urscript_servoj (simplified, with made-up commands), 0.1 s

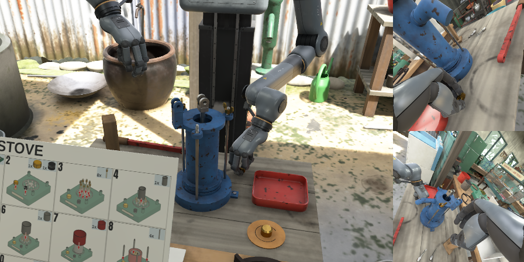R joints 113 95 -129 137 89 -24 4, 468 -186 343, -1 1 -100, 60 80 0, 23, tips 17 27 123, 25 66 124, 6 67 124, -13 40 66. L joints -14 21 -35 103 11 -43 -5, 409 106 20, 1 1 -100, -80 60 0, 8, tips 17 -34 123, 25 -59 125, 6 -58 124, -14 -43 57. Torso joints 672. Base. Camera 1312 126 685, -85 -15 -51, -17 98 0
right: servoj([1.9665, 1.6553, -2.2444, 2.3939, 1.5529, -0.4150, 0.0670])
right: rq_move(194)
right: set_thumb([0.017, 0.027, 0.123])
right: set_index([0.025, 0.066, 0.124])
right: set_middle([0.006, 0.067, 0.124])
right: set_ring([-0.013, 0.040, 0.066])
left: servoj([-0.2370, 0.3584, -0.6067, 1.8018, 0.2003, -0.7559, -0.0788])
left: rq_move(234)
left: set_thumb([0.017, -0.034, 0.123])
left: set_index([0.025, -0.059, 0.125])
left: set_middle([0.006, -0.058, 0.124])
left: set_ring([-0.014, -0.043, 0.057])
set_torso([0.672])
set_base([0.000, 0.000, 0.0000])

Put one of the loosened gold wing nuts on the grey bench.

right: servoj([1.9665, 1.6553, -2.2445, 2.3941, 1.5518, -0.4150, 0.0678])
right: set_middle([0.006, 0.067, 0.125])
left: servoj([-0.2354, 0.3568, -0.6073, 1.7939, 0.2007, -0.7501, -0.0797])
left: rq_move(255)
left: set_thumb([0.020, -0.055, 0.115])
left: set_index([0.024, -0.047, 0.120])
left: set_middle([0.006, -0.049, 0.120])
left: set_ring([-0.013, -0.043, 0.057])
set_base([0.000, 0.000, 0.0003])
